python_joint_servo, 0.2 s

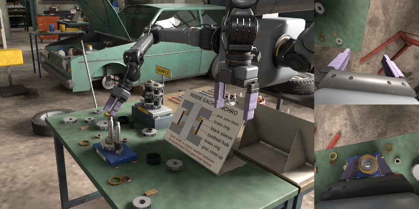R joints 91 74 -109 115 -44 -29 -59, 531 -373 211, 59 -1 -81, -1 -100 0, 55. L joints 144 39 -139 95 -78 38 131, 500 343 446, 0 0 -100, 0 100 0, 94. Torso joints 553. Base. Camera 1099 861 732, -53 -78 -34, -83 56 1
right.servo_j([1.594, 1.288, -1.898, 2.014, -0.761, -0.508, -1.022])
right.gripper.move(0.055)
left.servo_j([2.512, 0.689, -2.430, 1.654, -1.365, 0.659, 2.295])
left.gripper.move(0.094)
torso.move(0.553)
base.move(0.000, 0.000, 0.000)

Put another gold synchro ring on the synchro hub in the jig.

right.servo_j([1.577, 1.285, -1.904, 2.010, -0.735, -0.517, -1.033])
right.gripper.move(0.045)
